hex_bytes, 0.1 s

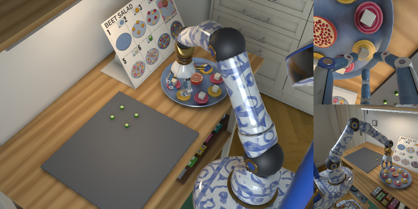R 101 1070 1034, 0 100 0, -56 0 -83, 36, tips 0 -26 146, 23 12 146, -23 13 146. Base. Camera 1127, 0 75 66, 100 0 0

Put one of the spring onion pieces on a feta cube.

7928F97D9800800800BCA800800800800800800800800800800800800
